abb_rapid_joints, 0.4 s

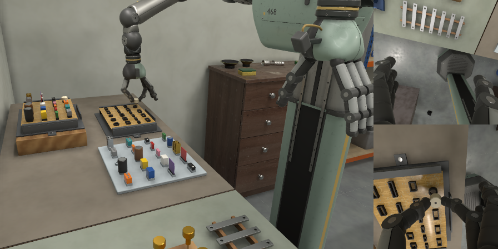R joints 105 88 -129 104 -68 -3 -66, 357 -527 62, -4 2 -100, -99 16 4, 14, tips 0 -17 144, 23 78 145, 0 15 146, -23 78 145. L joints 140 59 -134 131 -77 19 -115, 399 312 273, 0 1 -100, 0 -100 -1, 126, tips 0 76 145, 23 -74 147, 0 -74 147, -23 -74 147. Torso joints 791. Base. Camera 860 598 433, -52 -77 -37, -84 55 3
T_ROB_R: MoveAbsJ [105.2,87.6,-129.0,103.5,-68.1,-3.2,-65.9], vmax, fine, tool0;
T_ROB_R: g_MoveTo 14.3;
T_ROB_R: Set_thumb [0.0,-17.1,143.8];
T_ROB_R: Set_index [23.0,77.8,145.3];
T_ROB_R: Set_middle [0.0,15.0,146.0];
T_ROB_R: Set_ring [-23.0,77.8,145.3];
T_ROB_L: MoveAbsJ [140.4,59.4,-133.6,131.3,-76.5,18.6,-115.4], vmax, fine, tool0;
T_ROB_L: g_MoveTo 126.1;
T_ROB_L: Set_thumb [0.0,75.7,144.9];
T_ROB_L: Set_index [23.0,-74.1,146.5];
T_ROB_L: Set_middle [0.0,-74.1,146.5];
T_ROB_L: Set_ring [-23.0,-74.1,146.5];
Set_torso [791.5];
Set_base [0.0,0.0,0.0];

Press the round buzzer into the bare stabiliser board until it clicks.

T_ROB_R: MoveAbsJ [103.4,86.2,-129.7,101.4,-65.3,-2.7,-66.7], vmax, fine, tool0;
T_ROB_R: g_MoveTo 0.0;
T_ROB_R: Set_thumb [0.0,6.6,131.6];
T_ROB_R: Set_index [23.0,77.4,145.5];
T_ROB_R: Set_middle [0.0,-22.9,122.2];
T_ROB_R: Set_ring [-23.0,77.4,145.5];
Set_base [0.1,-0.1,0.0];
